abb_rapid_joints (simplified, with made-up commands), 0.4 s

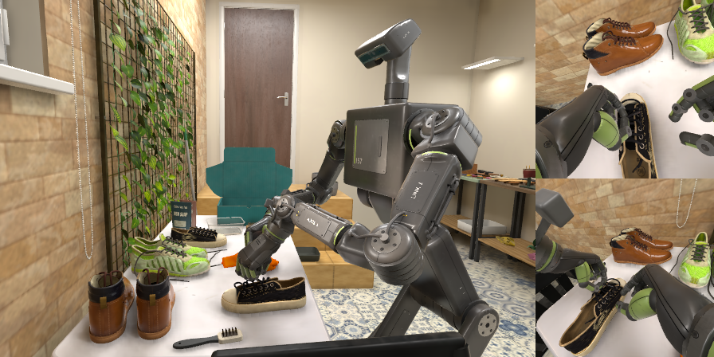R joints -5 43 -29 120 35 -30 57, 386 -95 110, 7 74 -66, 100 -3 8, 4, tips 15 33 124, 16 60 125, 6 44 74, -10 40 66, -22 39 59. L joints 42 22 -72 106 20 -80 85, 430 -12 79, -10 -25 -96, -99 -10 13, 0, tips 17 -40 106, 19 -52 108, 7 -45 63, -10 -43 56, -22 -42 51. Torso joints 453. Base. Camera 643 811 467, -29 -95 -13, -96 29 2
T_ROB_R: MoveAbsJ [-4.8,43.1,-29.0,120.3,34.6,-29.9,57.0], v10, fine, tool0;
T_ROB_R: g_MoveTo 4.3;
T_ROB_R: Set_thumb [14.9,32.8,124.2];
T_ROB_R: Set_index [15.5,60.4,125.2];
T_ROB_R: Set_middle [6.2,43.9,74.3];
T_ROB_R: Set_ring [-9.8,40.3,65.9];
T_ROB_R: Set_little [-21.6,39.0,59.3];
T_ROB_L: MoveAbsJ [42.3,21.7,-72.2,105.6,19.7,-80.4,85.3], v10, fine, tool0;
T_ROB_L: g_MoveTo 0.0;
T_ROB_L: Set_thumb [17.3,-40.1,106.1];
T_ROB_L: Set_index [19.3,-51.6,107.9];
T_ROB_L: Set_middle [6.7,-44.9,62.9];
T_ROB_L: Set_ring [-10.2,-42.9,55.9];
T_ROB_L: Set_little [-22.0,-41.7,50.9];
Set_torso [452.7];
Set_base [0.0,0.0,0.0];

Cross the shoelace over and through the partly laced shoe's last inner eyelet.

T_ROB_R: g_MoveTo 4.4;
T_ROB_R: Set_thumb [14.5,32.8,124.1];
T_ROB_R: Set_index [15.4,60.8,125.0];
T_ROB_R: Set_middle [6.2,43.7,74.1];
T_ROB_R: Set_ring [-10.0,40.1,65.9];
T_ROB_R: Set_little [-21.4,39.0,59.4];
T_ROB_L: MoveAbsJ [45.7,26.6,-74.4,107.6,25.1,-71.4,70.2], v50, fine, tool0;
T_ROB_L: Set_thumb [18.2,-49.5,101.0];
T_ROB_L: Set_index [21.0,-42.6,102.7];
T_ROB_L: Set_middle [6.7,-44.9,62.8];
T_ROB_L: Set_ring [-10.8,-42.8,55.2];
T_ROB_L: Set_little [-21.5,-41.7,50.8];
Set_base [-0.2,-0.1,0.0];
